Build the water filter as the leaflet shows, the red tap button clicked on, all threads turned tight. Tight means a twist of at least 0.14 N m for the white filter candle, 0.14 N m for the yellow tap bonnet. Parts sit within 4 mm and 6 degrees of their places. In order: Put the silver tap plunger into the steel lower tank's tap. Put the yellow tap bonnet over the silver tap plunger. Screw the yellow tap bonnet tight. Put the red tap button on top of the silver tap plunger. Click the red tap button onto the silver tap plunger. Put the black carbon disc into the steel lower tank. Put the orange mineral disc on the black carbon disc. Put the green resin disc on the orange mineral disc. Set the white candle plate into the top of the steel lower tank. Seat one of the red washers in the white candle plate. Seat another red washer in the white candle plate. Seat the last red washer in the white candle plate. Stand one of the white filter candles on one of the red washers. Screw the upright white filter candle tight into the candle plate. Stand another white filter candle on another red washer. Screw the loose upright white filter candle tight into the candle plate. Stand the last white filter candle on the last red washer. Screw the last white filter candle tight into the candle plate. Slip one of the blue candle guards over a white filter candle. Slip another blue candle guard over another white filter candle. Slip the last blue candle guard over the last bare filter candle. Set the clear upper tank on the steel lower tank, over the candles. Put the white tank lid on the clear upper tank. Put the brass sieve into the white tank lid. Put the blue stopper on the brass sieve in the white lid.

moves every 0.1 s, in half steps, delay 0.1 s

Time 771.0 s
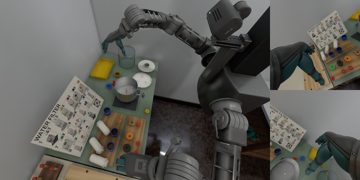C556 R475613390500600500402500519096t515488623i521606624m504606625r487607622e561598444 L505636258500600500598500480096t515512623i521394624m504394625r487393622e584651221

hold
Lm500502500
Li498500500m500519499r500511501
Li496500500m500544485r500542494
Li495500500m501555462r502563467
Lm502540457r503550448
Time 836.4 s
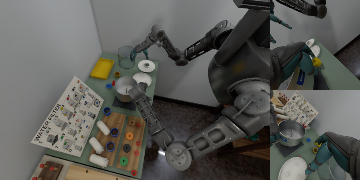C556 R514652421501600500401501484096t515488623i521606624m504606625r487607622e600665441 L522687371502599512481512403020t515478624i515429625m507457574r490460566e554643260

L503500499503444499500t500497500i499500500
L500498500t500497500
L498498499500496500500t500501500i500503499
L498500499500532500500t500494499i501510498m500500499r500500499
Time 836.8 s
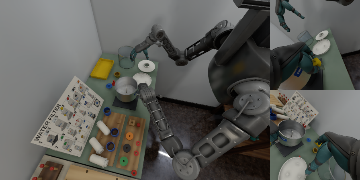C556 R514652421501600500401501484096t515488623i521606624m504606625r487607622e600665441 L522686371498599513513513402017t515475624i515429626m507457574r490460566e558644257

L497502501498564499500t501490498i502514497m500500497r500500497
L496500500498586499500t500493498i501511498
L499500502501596498500t500496499i502509498m500500497r500500497
L502500501501600498500t498495499i502510498m500500497r500500497
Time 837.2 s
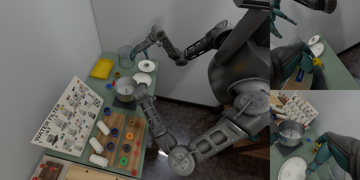C556 R514652421501600500401501484096t515488623i521606624m504606625r487607622e600665441 L522686371504599512468512406013t517472624i514431625m507457571r490460563e549641266

L502500501501602498500t497493498i502512497m500500497
L504500500499586497500t499491498i503514497m500500497r500499497
L503498499500546500500t499489497i502515496m500500497r500499497
L501500498500514500500t499487496i503516495m500500497
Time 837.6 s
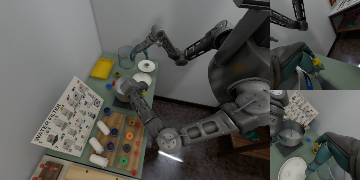C556 R514652421501600500401501484096t515488623i521606624m504606625r487607622e600665441 L522686371512599507419514443013t517473624i515433625m507456567r490459560e542638282

Lt498484496i503517495m500500497r500499498
Lr500499498
Lt498492498i501510498r500500499
Lt500499500i500501500m500500501r500501501
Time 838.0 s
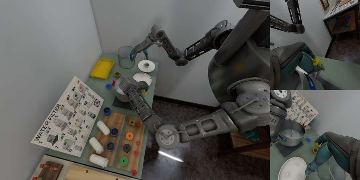C556 R514652421501600500401501484096t515488623i521606624m504606625r487607622e600665441 L522686371512599507418514444013t518472624i515432625m507456564r490459557e542638282

Lt500502500i500498500
Lt500504500i500497500
Lt499506500i500495500m500500503r500500502
Lt498507500i500495500m500500506r500500505
Lt498504501i500497500m500500506r500501506
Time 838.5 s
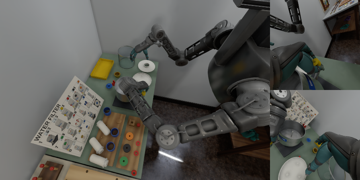C556 R514652421501600500401501484096t515488623i521606624m504606625r487607622e600665441 L522686371512599507418514444020t517477624i514427626m507457567r490459559e542638282

Lm499500505r500500505
Lm499500503r500500503
Lt499500500m500500502
Lm500500502r500500501
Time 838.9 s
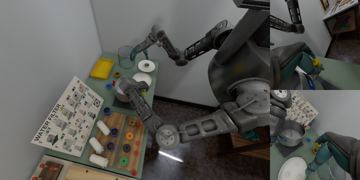C556 R514652421501600500401501484096t515488623i521606624m504606625r487607622e600665441 L522686371512599507418514444024t515480625i515425626m506457574r490460566e542638282

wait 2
L499500502500496500500
L499498502499484502500
L500500500499456502500
L501500496499430502500
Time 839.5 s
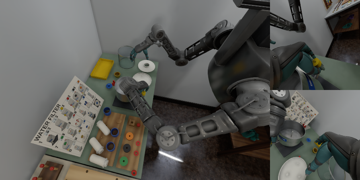C556 R514652421501600500401501484096t515488623i521606624m504606625r487607622e600665441 L522686371510599508426513433024t515480625i515425626m506457574r490460566e543639278

L502502494500416500500e539510412
L501500496502412501500t500494500i500506500
L501500498502412501500
L503500499502414501500t500494500i500507500
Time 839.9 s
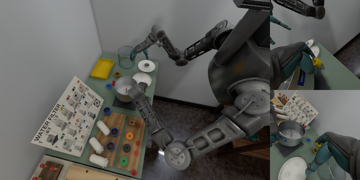C556 R514652421501600500401501484096t515488623i521606624m504606625r487607622e600665441 L522686370503599512478512403018t515476625i515429626m506457574r490460566e551641262

L502500501502432501500t500498499i500503499
L502500501502452501500t500495498i501507498m500499499r500500499
L498500499500480500500t501488497i502513497m500500497r500500497
L498500499500506500500t502482495i502519495
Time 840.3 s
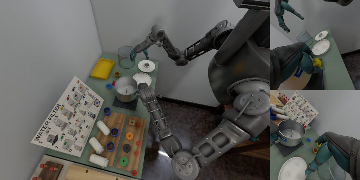C556 R514652421501600500401501484096t515488623i521606624m504606625r487607622e600665441 L522686371498599513513513402014t514473624i515432625m506456573r490460564e556642256

L496500499498542499500i502518495m500500497r500500497
L498500499498570499500i502518495m500500497r500500497
L497500501501590498500t502484496m500500497
L499500502501598498500t499485496m500500497r500499497
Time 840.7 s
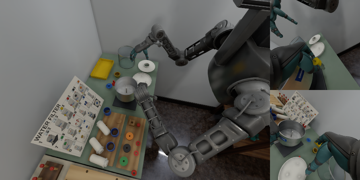C556 R514652421501600500401501484096t515488623i521606624m504606625r487607622e600665441 L522686371502599512480512403012t518471623i515432625m506457569r490460561e552640260

L501500503501602498500t495486496i503519494m500500497r500499497
L504500501499602497500
L502498501501574498500t489486496m500500497r500499498
L497498503500536500500
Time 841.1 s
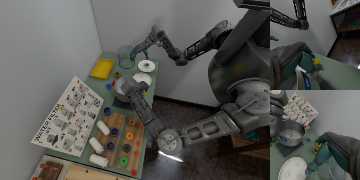C556 R514652421501600500401501484096t515488623i521606624m504606625r487607622e600665441 L523686370512599507420514441010t523470624i515433625m506457566r490458558e541637281

hold
Lt488486495m500499498r500499499
Lt492489496i503516495m500499499
L494498504t495495499i502507499
Lt500501500i500499500m500501501r500501501
Lt500503500i500497500
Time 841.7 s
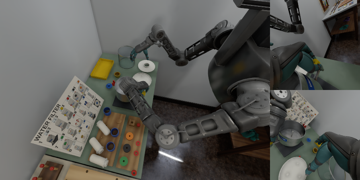C556 R514652421501600500401501484096t515488623i521606624m504606625r487607622e600665441 L523686370512599506418514445011t524470624i515433625m506456563r490457556e541637282

Lt499504500i500496500
Lt495508501i500494500m500500504r500501503
Lt492508501i500495500m500500506r500501505
Li500498500m500500506r500501506
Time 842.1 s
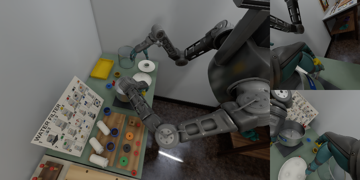C556 R514652421501600500401501484096t515488623i521606624m504606625r487607622e600665441 L522686371512599507417513445018t523475624i515428625m506457565r490458558e541637283

Lt495503500m500500506r500501505
Lr500501504
hold
hold
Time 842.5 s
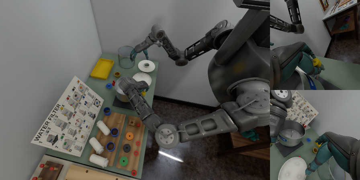C556 R514652421501600500401501484096t515488623i521606624m504606625r487607622e600665441 L522686371511599507418513445024t516481624i515426625m506457573r490460565e541637283

L500476500m500500501
L501454498
L498438493500496500500
L496442483499490502500t499499500i500501500
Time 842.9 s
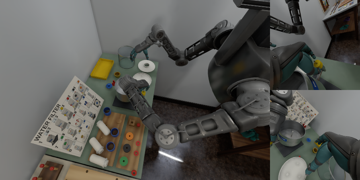C556 R514652421501600500401501484096t515488623i521606624m504606625r487607622e600665441 L522680371511599507418513445024t515481624i515426625m506457574r490460566e540635281

L493460458499482504500t500494499i501506499m500499499r500499499
L490484434499476504500t500499500i500501500m500499500r500499500
L487510413497470503500r500500501e530492407
L486526404497468503500e541490402
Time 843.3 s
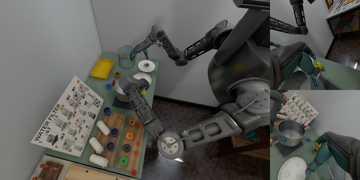C556 R514652421501600500401501484096t515488623i521606624m504606625r487607622e600665441 L520673361508599507426511434021t515478624i515428625m506456574r490459565e543633266

L485538406494466504500
L484546410494464504500
L486552415494462504500
L486554415497464503500
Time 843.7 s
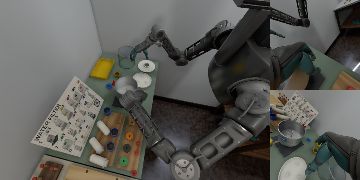C556 R514652421501600500401501484096t515488623i521606624m504606625r487607622e601665441 L517680344504600505442506419023t515479624i515427625m506456574r490460566e551632253

L487560418495464502500
L487566424495466502500
L490566438495470502500
L491562451495476502500
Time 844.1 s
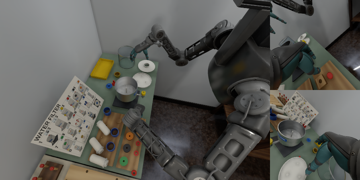C556 R514652421501600500401501484096t515488623i521606624m504606625r487607622e601665441 L514694325501600502467502406023t515479624i515427625m506456574r490460566e563630239

L494552472497482503500
L496538488497488501500e507500494
L500520496
L499506497499498502500
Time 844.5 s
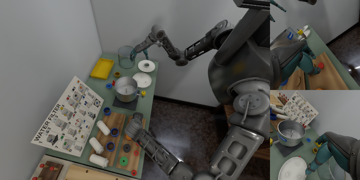C556 R514652421501600500401501484096t515488623i521606624m504606625r487607622e600665441 L513704320500600500478500402023t515479624i515427625m506456574r490460566e565630237

L500500500
hold
hold
hold
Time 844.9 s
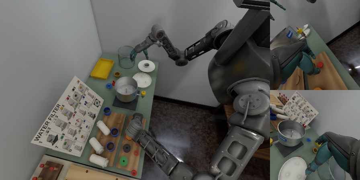C556 R514652421501600500401501484096t515488623i521606624m504606625r487607622e600665441 L513704320500600500479499402023t515479624i515427625m506456574r490460566e566630237

hold
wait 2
L501508503501500498500
L503518503
L506534502
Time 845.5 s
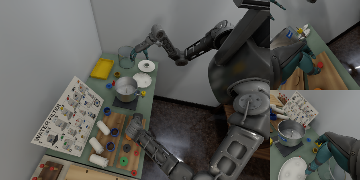C556 R514652421501600500401501484096t515488623i521606624m504606625r487607622e600665441 L514705320500600500479500402023t515479624i515427625m506456574r490460566e565631237

L502542501
L502534501
L500520500
L500508500
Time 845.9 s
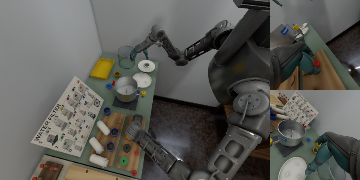C556 R514652421501600500401501484096t515488623i521606624m504606625r487607622e600665441 L514712320500600500479500402023t515479624i515427625m506456574r490460566e566634239

hold
hold
Lt500488500i500511500
hold
Lt500494500i500506500
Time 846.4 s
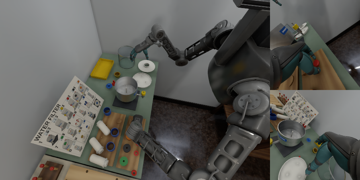C556 R514652421501600500401501484096t515488623i521606624m504606625r487607622e600665441 L514713320500600500479500402020t515477624i515429625m507456574r490460566e566634239

Lt500495498i501505498r500500499
Lt501490497i502511497m500500497r500500497
Lt501485495i502515495
Lm500500497r500500497
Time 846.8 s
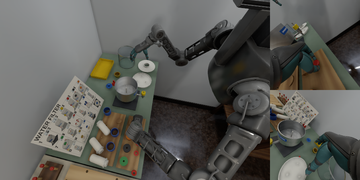C556 R514652421501600500401501484096t515488623i521606624m504606625r487607622e600665441 L514713320500600500479500402011t515471624i515435625m507456572r490460564e566634239

Lt501485496m500500497r500500497
Lm500500497
Lt502485496m500500497r500500497
hold
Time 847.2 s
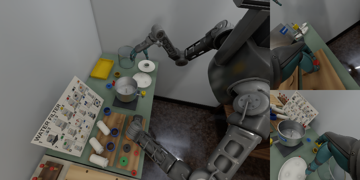C556 R514652421501600500401501484096t515488623i521606624m504606625r487607622e600665441 L514713320500600500479500402010t515471624i515436625m507456569r490460561e566634239

L499488502501498498500m500500497r500499497
L500466504500494500500
L502442518500486500500
L505426536498478499500m500500497r500499498
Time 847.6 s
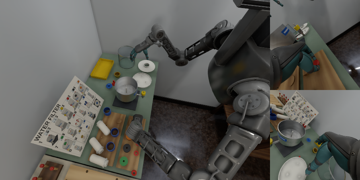C556 R514652421501600500401501484096t515488623i521606624m504606625r487607622e600665441 L514708321500600500482500402010t515471624i515436625m507456566r490459558e566632238

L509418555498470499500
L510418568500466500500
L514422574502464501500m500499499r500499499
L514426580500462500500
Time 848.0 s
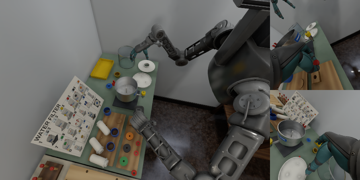C556 R514652421501600500401501484096t515488623i521606624m504606625r487607622e600665441 L516692333501600499503499400010t515471624i515436625m507456563r490458556e564629237

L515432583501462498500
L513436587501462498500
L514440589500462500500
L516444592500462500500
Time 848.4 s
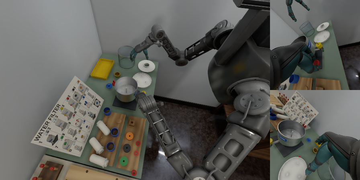C556 R514652421501600500401501484096t515488623i521606624m504606625r487607622e600665441 L519678350501600499529499404009t515470624i515437625m507455562r490457556e557632246

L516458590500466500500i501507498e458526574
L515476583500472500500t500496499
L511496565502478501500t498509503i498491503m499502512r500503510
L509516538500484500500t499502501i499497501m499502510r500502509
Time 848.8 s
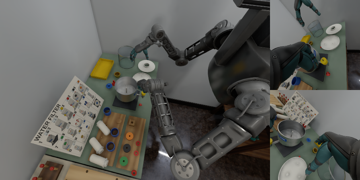C556 R514652421501600500401501484096t515488623i521606624m504606625r487607622e600665441 L521670366501600499548499412000t517459621i517447622m507455562r490457556e551637257

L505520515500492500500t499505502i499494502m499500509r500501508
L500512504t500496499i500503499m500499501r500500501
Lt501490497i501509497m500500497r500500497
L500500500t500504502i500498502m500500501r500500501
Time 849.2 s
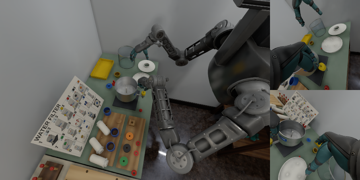C556 R514652421501600500401501484096t515488623i521606624m504606625r487607622e600665441 L522673371501600500554499416000t515462623i516443623m506456572r490460565e550640262

L500500500t500502501i499496501m500500502
L499496497501494498500t500504501i499495501
L497488490505486493500t500507500i500493500m500500501
L497484481508478490500t499513501i499489501
